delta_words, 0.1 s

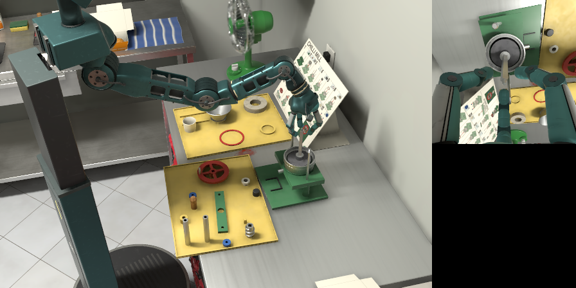R 247 1100 1373, 2 100 2, -90 1 43, 39, tips 0 -28 152, 24 14 152, -25 14 153. Base. Camera 1356, -3 64 77, 100 4 0

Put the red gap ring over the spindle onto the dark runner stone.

R right 0 tipaway 0 open 1t500499501i501500501m500500500 B500500500
